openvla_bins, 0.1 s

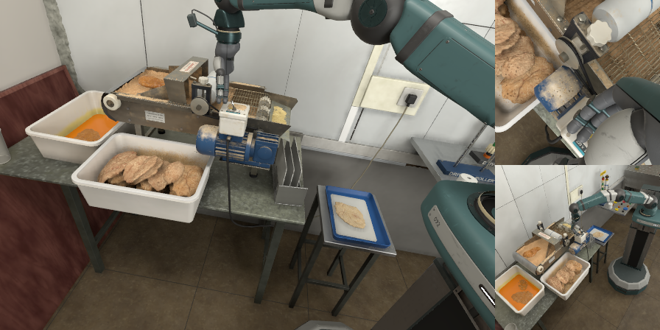R -72 -186 729, -4 100 -4, -6 4 100, 30, tips 15 24 124, 21 69 125, 4 69 125. Base. Camera 1465, 12 -79 -60

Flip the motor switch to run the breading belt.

131 130 128 128 129 128 81 128 128 128 128 128 128 128 128 128 128 128 128
